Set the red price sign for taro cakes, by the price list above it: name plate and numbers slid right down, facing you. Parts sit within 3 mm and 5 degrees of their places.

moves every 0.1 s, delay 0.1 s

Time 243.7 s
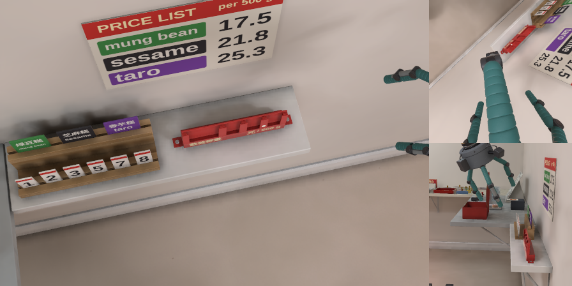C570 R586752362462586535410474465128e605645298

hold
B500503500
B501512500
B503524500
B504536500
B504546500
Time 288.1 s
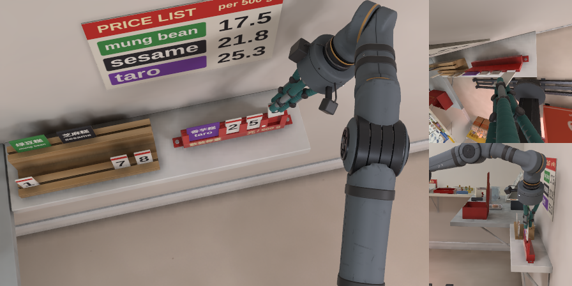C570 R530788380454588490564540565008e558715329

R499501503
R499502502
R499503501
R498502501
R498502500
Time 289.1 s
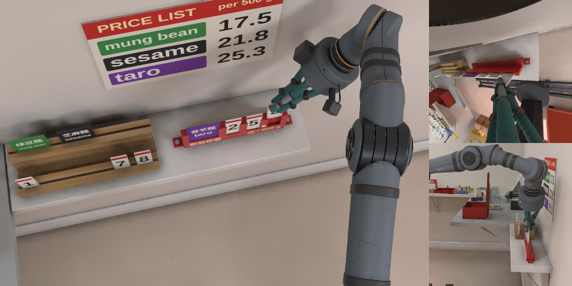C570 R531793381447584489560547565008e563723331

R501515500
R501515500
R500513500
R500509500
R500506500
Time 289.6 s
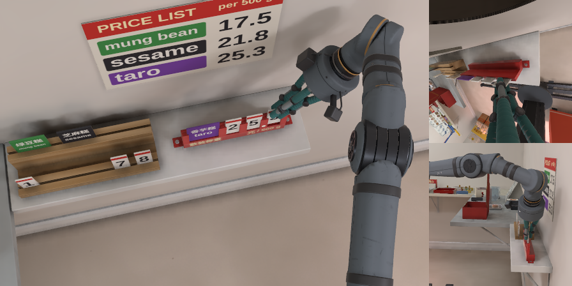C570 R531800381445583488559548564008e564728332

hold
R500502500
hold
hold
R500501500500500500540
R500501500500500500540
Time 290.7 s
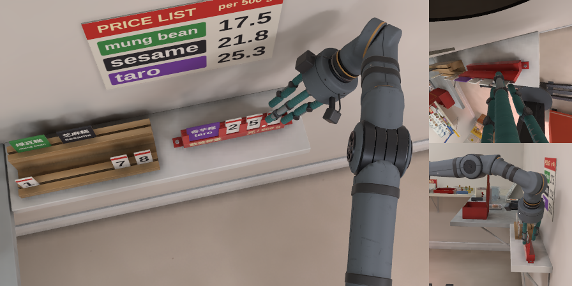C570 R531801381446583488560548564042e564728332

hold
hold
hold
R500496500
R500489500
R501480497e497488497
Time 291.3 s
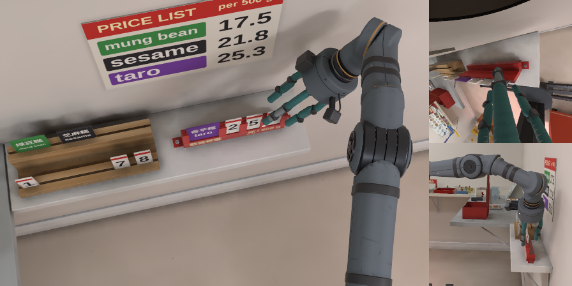C570 R531801381445583488560548564060e564728332

R502472493e496477493
R502471487502500500500
R504473480505500500500
R506475473508499500500
R507475466509499500500
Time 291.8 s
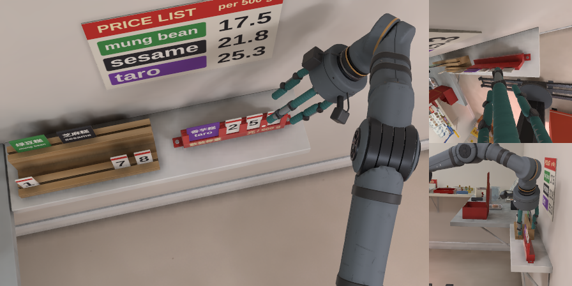C570 R533786374445583494560544567060e560705322

R507475462509500500500
R507478465508500500500
R506482471506499499500
R504488481504499499500
R503493488502499500500
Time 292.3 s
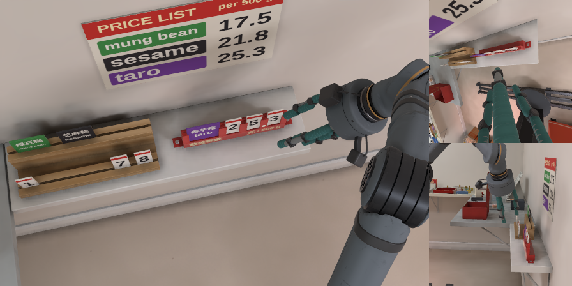C570 R537775358445583508560533573060e557688304

R501497494
hold
hold
hold
hold
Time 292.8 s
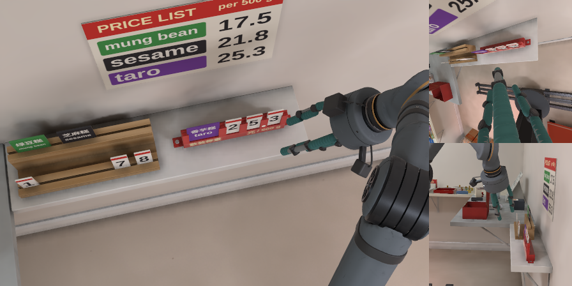C570 R537774355445583509560532574060e557685301

hold
hold
hold
hold
hold
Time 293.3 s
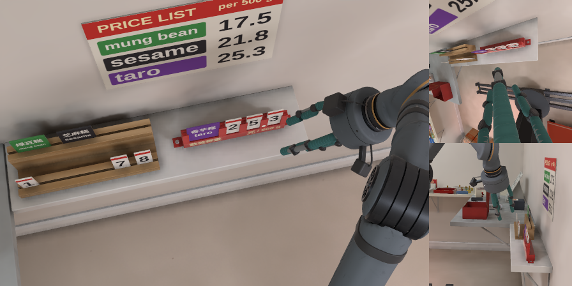C570 R537774355445583509560532574060e557685301

hold
hold
hold
hold
hold
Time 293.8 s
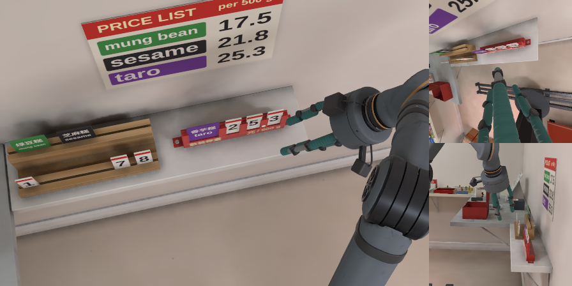C570 R537774355445583509560532574060e557685301

done
